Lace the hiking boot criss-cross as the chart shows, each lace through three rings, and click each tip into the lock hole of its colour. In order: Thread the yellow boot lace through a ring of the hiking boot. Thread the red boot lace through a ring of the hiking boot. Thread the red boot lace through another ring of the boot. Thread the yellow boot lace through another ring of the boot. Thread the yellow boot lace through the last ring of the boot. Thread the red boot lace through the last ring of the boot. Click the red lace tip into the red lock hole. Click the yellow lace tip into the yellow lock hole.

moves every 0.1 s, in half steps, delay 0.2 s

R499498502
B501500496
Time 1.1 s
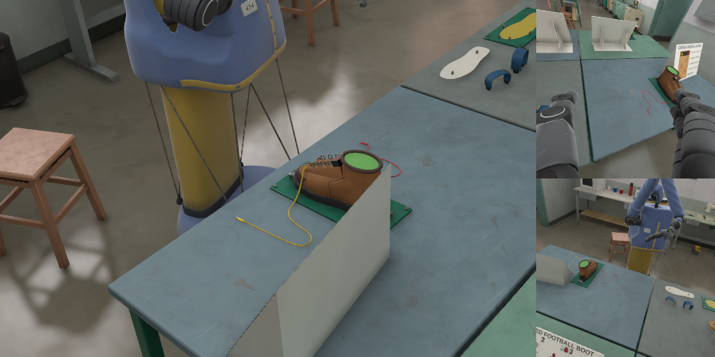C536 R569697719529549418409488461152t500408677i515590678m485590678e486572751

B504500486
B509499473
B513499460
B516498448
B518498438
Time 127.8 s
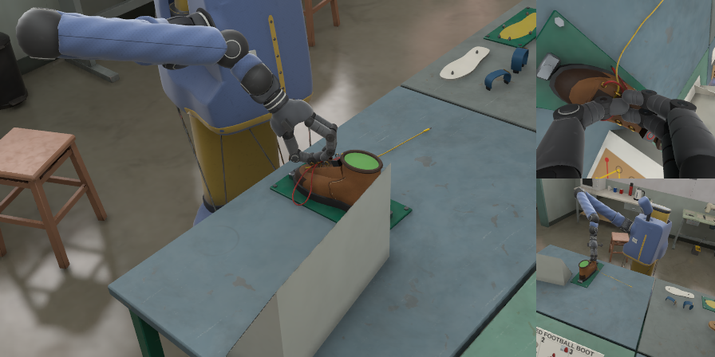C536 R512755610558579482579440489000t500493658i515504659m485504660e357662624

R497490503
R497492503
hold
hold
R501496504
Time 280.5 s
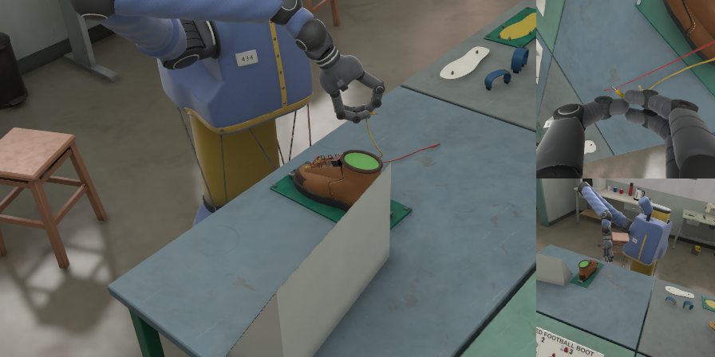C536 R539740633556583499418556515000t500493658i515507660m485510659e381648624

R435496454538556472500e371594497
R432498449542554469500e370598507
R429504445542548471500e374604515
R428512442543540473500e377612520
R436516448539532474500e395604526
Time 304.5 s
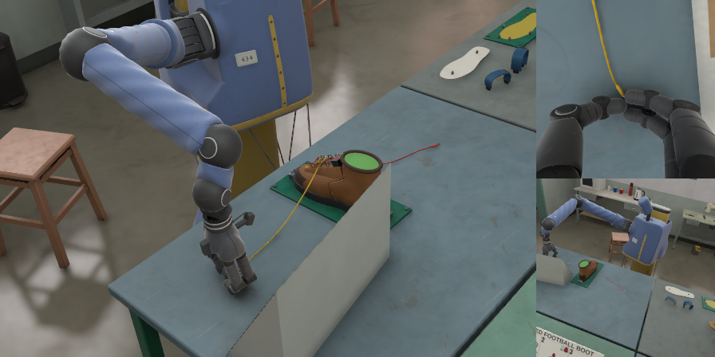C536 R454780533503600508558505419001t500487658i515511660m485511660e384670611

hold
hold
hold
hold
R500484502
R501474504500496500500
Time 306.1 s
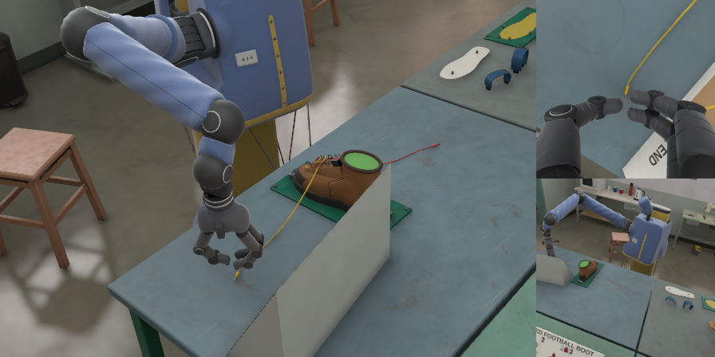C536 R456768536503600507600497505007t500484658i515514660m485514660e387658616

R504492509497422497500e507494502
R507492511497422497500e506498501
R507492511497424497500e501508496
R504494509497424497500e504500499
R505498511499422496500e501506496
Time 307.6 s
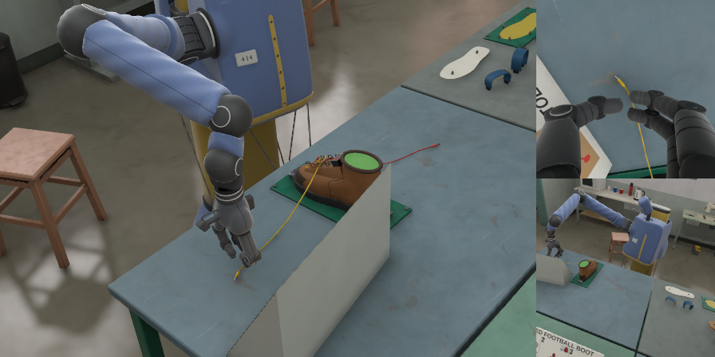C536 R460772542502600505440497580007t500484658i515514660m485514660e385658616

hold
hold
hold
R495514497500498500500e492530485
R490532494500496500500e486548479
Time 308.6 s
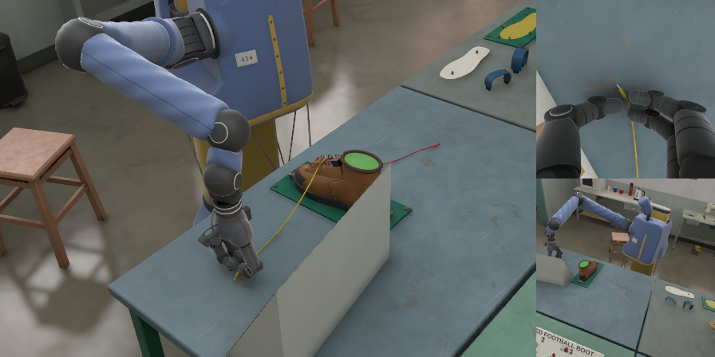C536 R458779541501600505437497577007t500484658i515514660m485514660e382666613

R500502502
R500498502
hold
hold
Rt500506500i500496500m500496500
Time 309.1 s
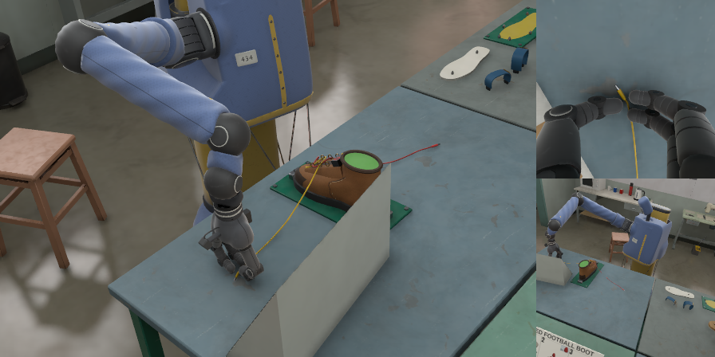C536 R458781541501600505437497577007t500484658i515514660m485514660e382666613

hold
Ri500496500m500495500
Rt500504500i500495500m500501500
Rt500503500
Rt500503500i500495500
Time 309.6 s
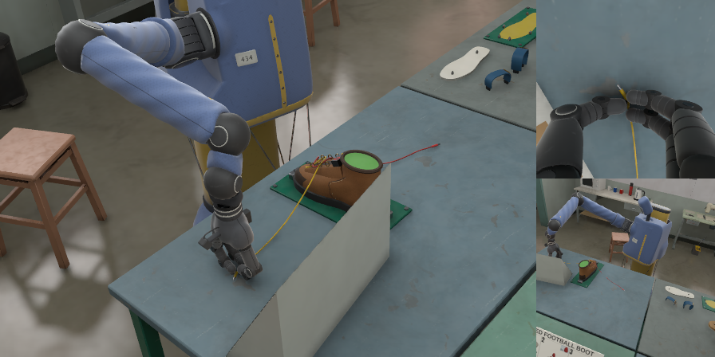C536 R458781541501600505437497577000t500491658i515509660m485512660e382666613

R500498502t500499500i500499500m500500501
Rt500501499i500498499m500498500
Rt500502498i500498498m500497499
hold
hold
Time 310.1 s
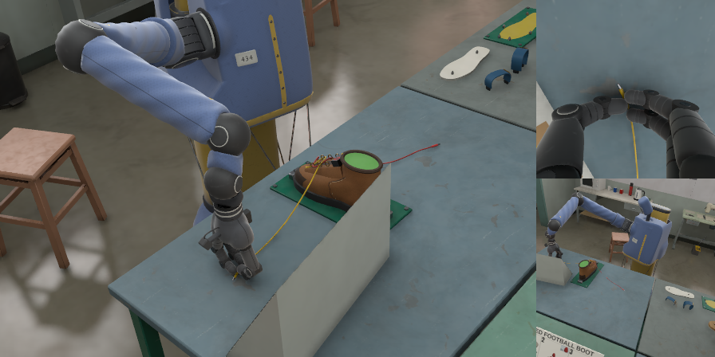C536 R458781541501600505437497577000t500492658i515507660m485512660e382667613

R500492502
R500486502
R501480504
R501474504
R501464504
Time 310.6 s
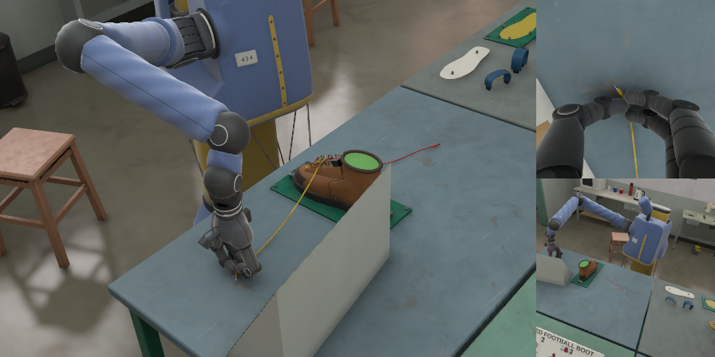C536 R458779541501600505437497577000t500493657i515507660m485510659e382666613

R501458504
R501470504
hold
Ri500499500m500500501
Rt500500501m500501501
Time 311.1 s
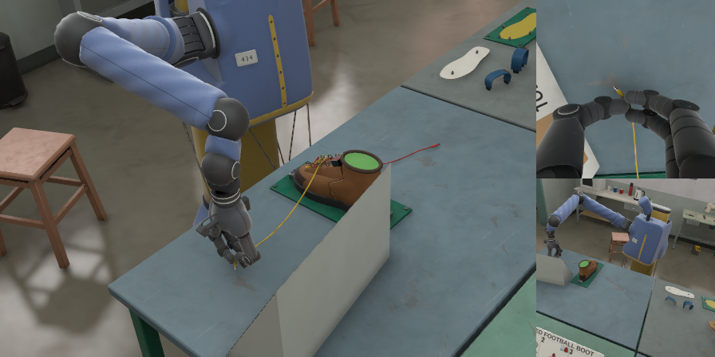C536 R458772541502600505437497577000t500493657i515507660m485510659e382663615

R502498501498502500500
R507514504498518500500
R510532508496532501500t500501499i500498499
R508532506498526500500m500499500
R505518503498512500500
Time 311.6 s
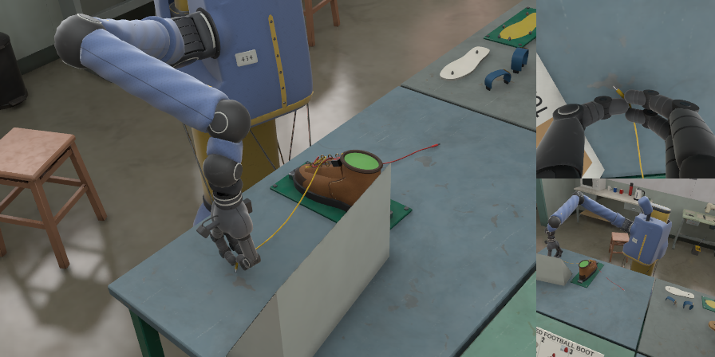C536 R460776541501600504447498585000t500493658i515507660m485511660e381666613

R503508503
R503508503
hold
hold
hold
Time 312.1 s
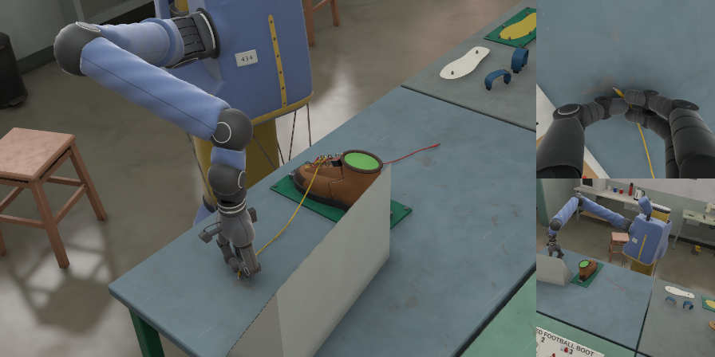C536 R460780541501600503451498587000t500493658i515507660m485510659e381668612

R501496504500502500500
hold
R500498502500500500500t500499500i500499500m500501500
Rt500496500i500502500m500502500
Rt500493501i500506500m500503501
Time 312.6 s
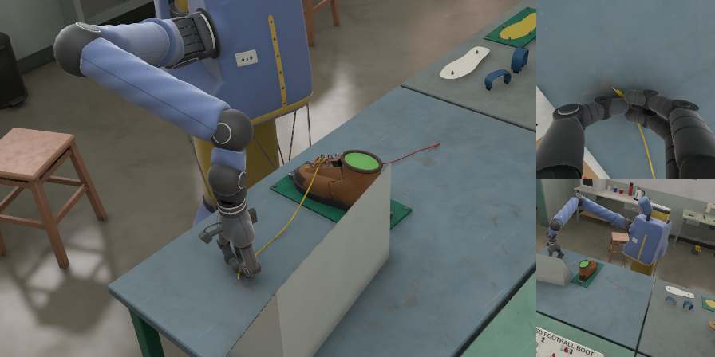C536 R460780541501600503452498588000t500493658i515507660m485510659e381668612

Rt500493501i500507500m500503501
hold
Rm500502500
Rm500502500
hold
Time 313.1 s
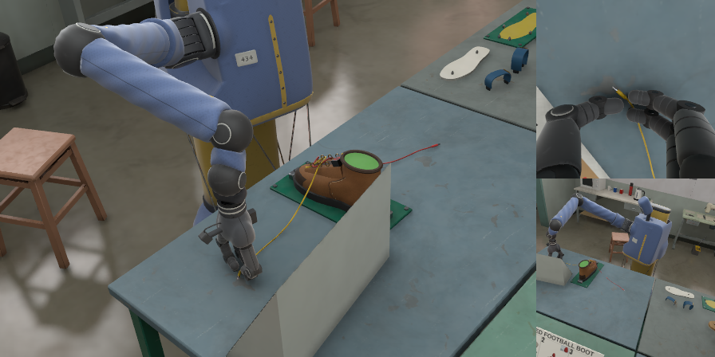C536 R460780541501600503452498588005t500485659i515513660m485512660e381668612

hold
hold
R501486504
R501476504e507490502
R501472504500496500500
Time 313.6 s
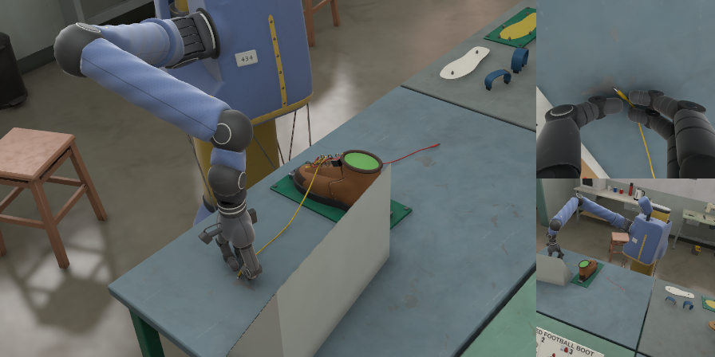C536 R460780541501600503452498588007t500485659i515514660m485514660e381668612

R501472506500492500500
R503468514502480500500
R507466519504470499500
R506478515502476500500
hold
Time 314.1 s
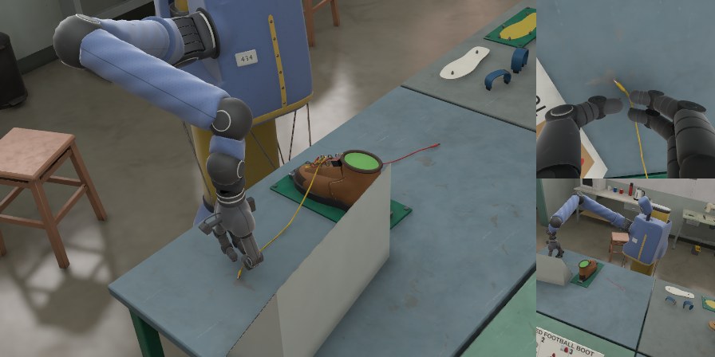C536 R461772544502600504440497580007t500485659i515514660m485514660e382663615

hold
hold
R497514495500492500500
R493530489500484500500
R493532489502484500500
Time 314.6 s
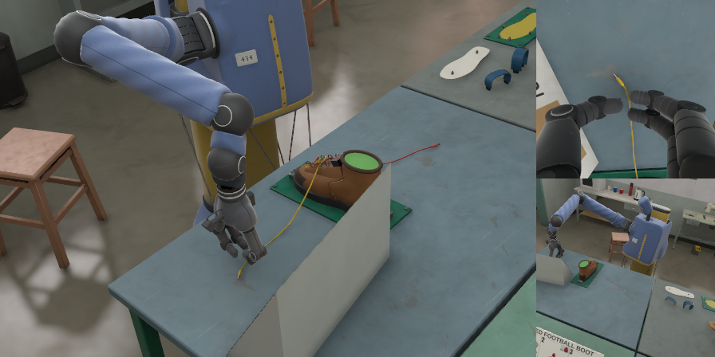C536 R461773544501600505435497576007t500485659i515514660m485514660e382663615

R497524495500490500500
R498518499
R499514502
hold
R500500502
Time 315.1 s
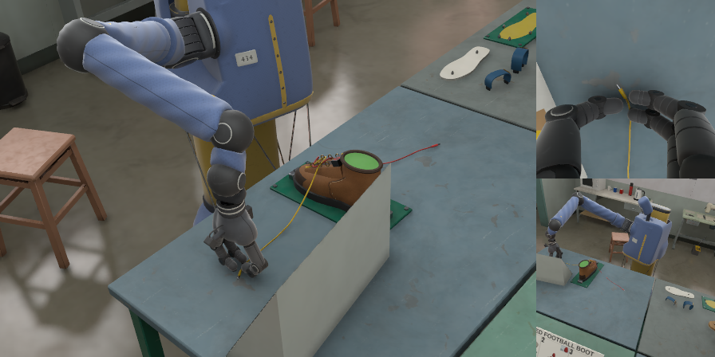C536 R460780542501600506429497570007t500485659i515514660m485514660e383666613

hold
hold
Rt500505500i500496500m500496500
Ri500495500m500495500
Rt500505500i500495500
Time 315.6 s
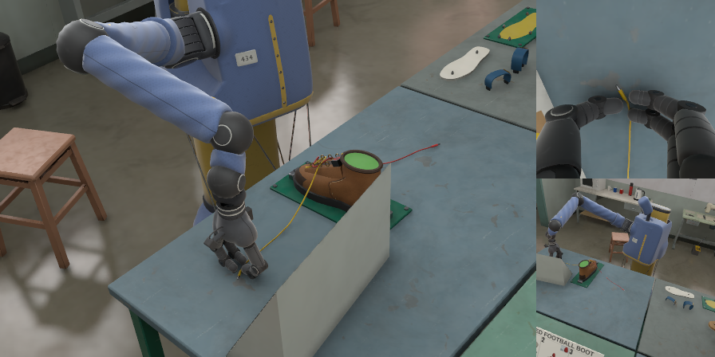C536 R460781542501600505429497570006t500486659i515513660m485514660e383666613

Rt500504500i500495500m500501500
Rt500504500i500495500
Rt500504500i500495500
R500498502t500504500i500500499
Rt500501499i500498499m500498500
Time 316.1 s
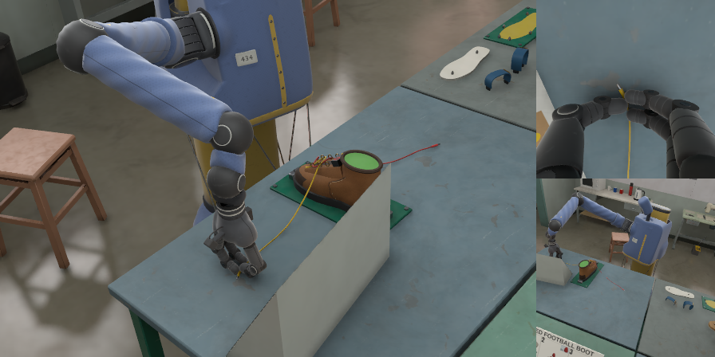C536 R460781542501600505429497570000t500492659i515508661m485513660e383666613

Rt500502497i500496498m500496499
hold
hold
hold
R501492504
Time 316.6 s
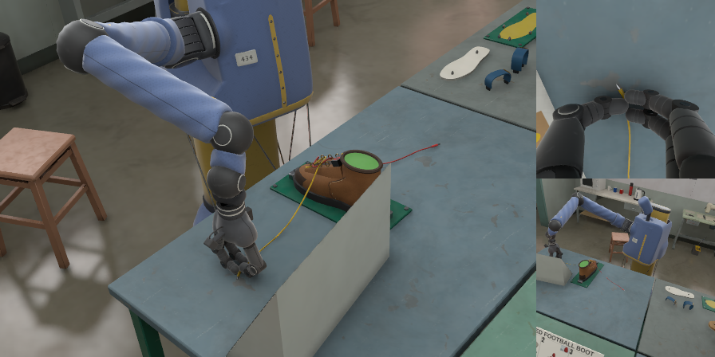C536 R460781542501600505429497570000t500492658i515507660m485510659e383666613

R501486504
R501480504
R500474502
R500464502
R501458504
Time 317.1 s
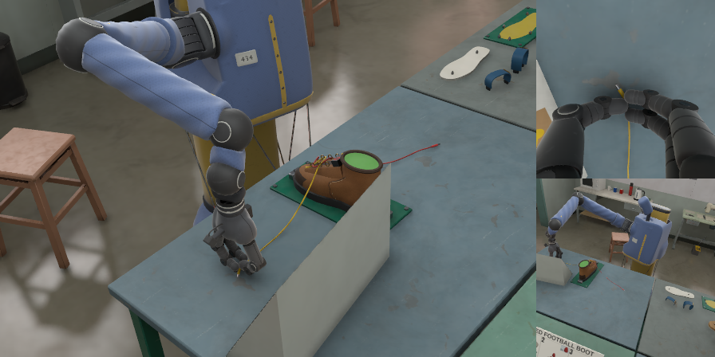C536 R460778542501600505429497570000t500492658i515507660m485510659e383665613

R501470504
hold
hold
hold
hold
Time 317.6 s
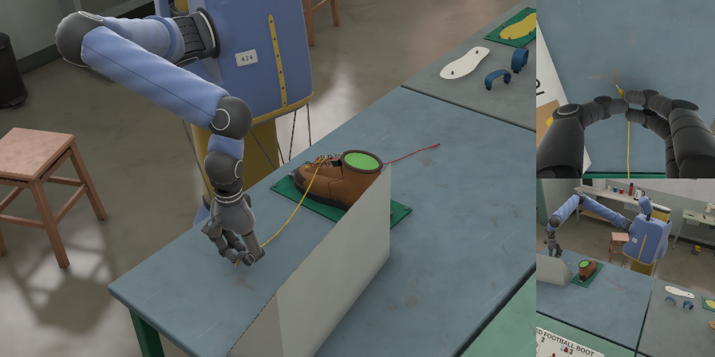C536 R460772542501600505429497570000t500492658i515507660m485510659e383663614

hold
R526460531495474503500
R551426557492448508500
R560408570488438511500e546424536
R558412568489438513500e543424541
R556416567490440511500e541430541
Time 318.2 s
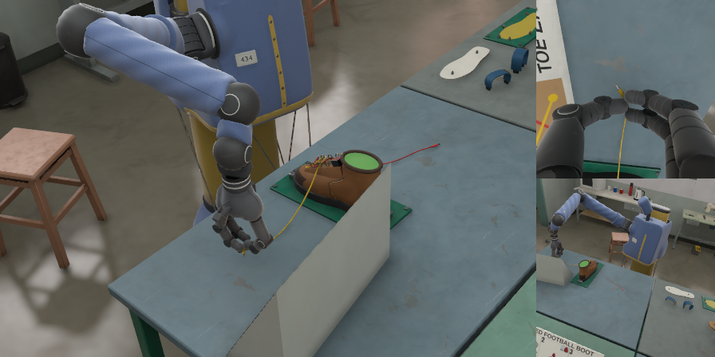C536 R466762549497600501414497551000t500492658i515507660m485510659e388651620

R558422568490438511500
R561434572491436515500
R563446573492434518500
R566464574495434522500
R566478574496434526500
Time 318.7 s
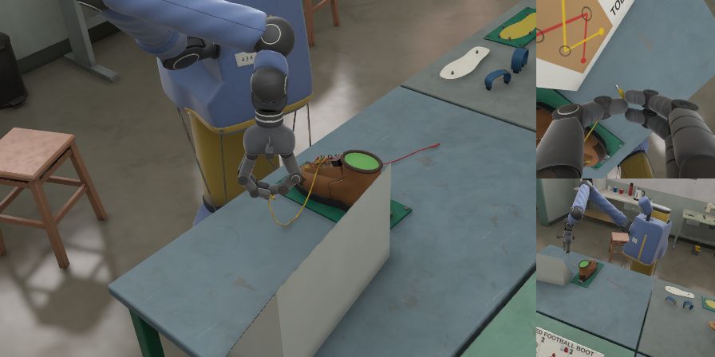C536 R482742567489598486401488493000t500492658i515507660m485510659e399632633

R566486576496432526500e580454542
R566488576496432526500
R565492581496436526500
R566502585498444525500
R563508581499454523500
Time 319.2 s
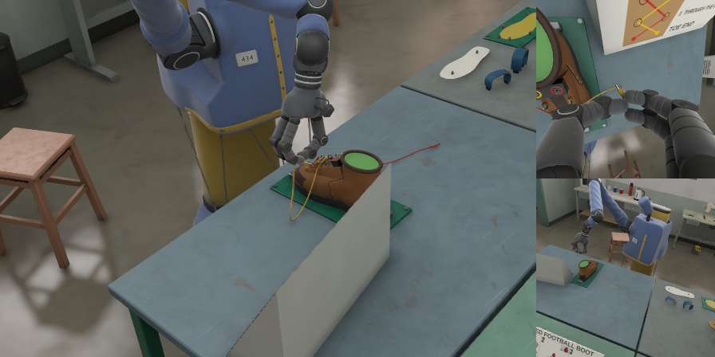C536 R499737587480593470430466438000t500492658i515507660m485510659e420620646

R557512574500462518500
R537516559501472514500e553492522
R516520539500482510500
R492522516501490504500
R478520501
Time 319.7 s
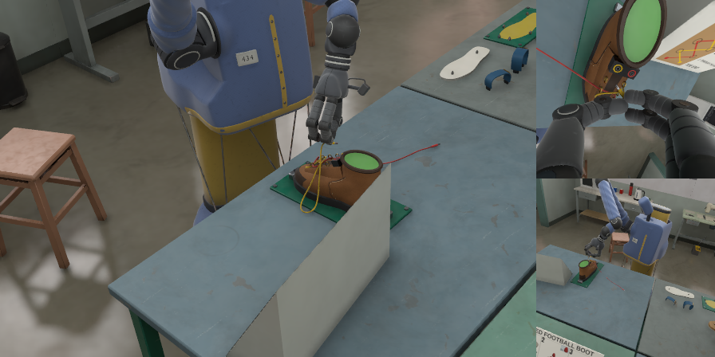C536 R512741606476589461465455418000t500492658i515507660m485510659e436615654

R481512497
R494502499
hold
hold
hold
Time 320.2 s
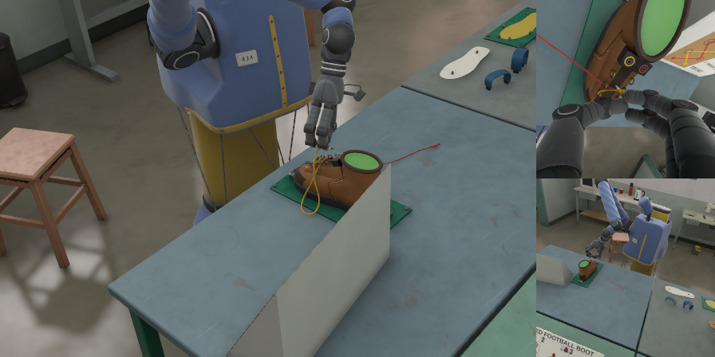C536 R509745606477589461467455417000t500492658i515507660m485510659e434616652

R501510498
R504522493500502500500
R508522492
R509514496
R504506501
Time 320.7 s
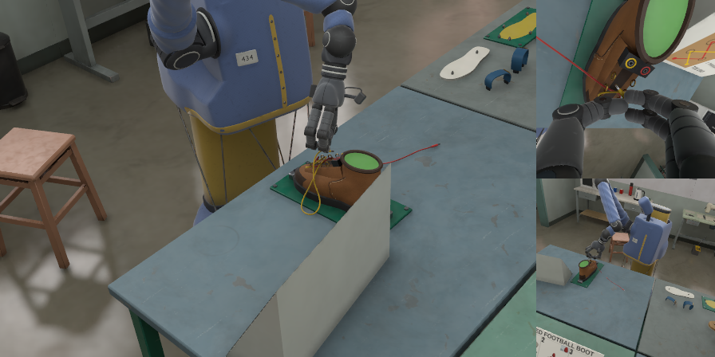C536 R510748605476589461466455417000t500492658i515507660m485510659e436619650

hold
hold
R500496502
hold
R505498503
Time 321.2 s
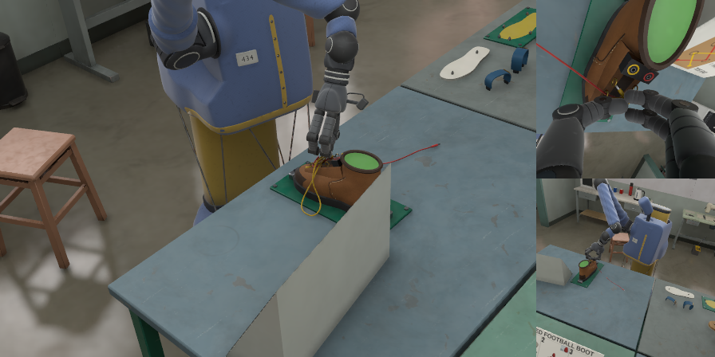C536 R510749604476589461466455417000t500492658i515507660m485510659e436619649

R509498504
R511500503
R509500504
R509500504
R509500504
R509500504500498498500
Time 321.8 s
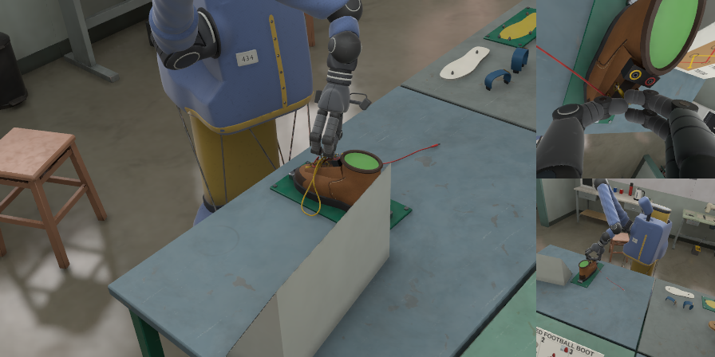C536 R512750604476589461466455417000t500492658i515507660m485510659e438620649

R509500504
R509500504
R509500504
R507498502498500500500
R500498502500500500500
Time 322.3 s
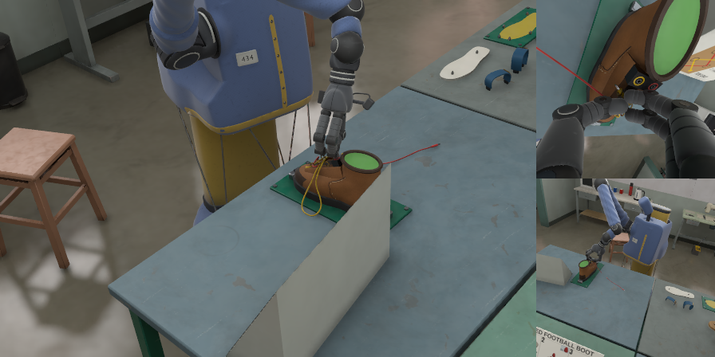C536 R515751605477589461467455417000t500492658i515507660m485510659e440620649

hold
R500498502500500500500
hold
hold
hold
